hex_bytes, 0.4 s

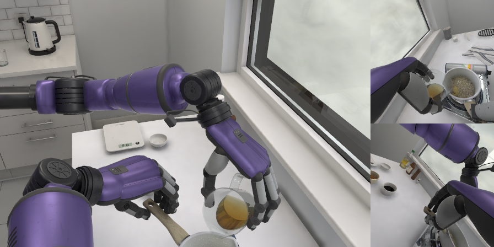R -95 716 660, 31 94 15, 70 -33 64, 27, tips 26 55 218, 37 109 219, 7 107 219, -22 103 213, -48 106 191. L 123 686 619, -11 98 -18, -85 0 52, 102, tips 26 -18 218, 36 -146 220, 7 -147 220, -22 -143 213, -48 -144 191. Camera 934, 0 55 83, 100 0 0

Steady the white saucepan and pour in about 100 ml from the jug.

800800800800800800EF280A81A8008007F18018008008008008008007FF7F080080B7F380D7E97D681F7B380E8017FE800800800800800800800800800800800800
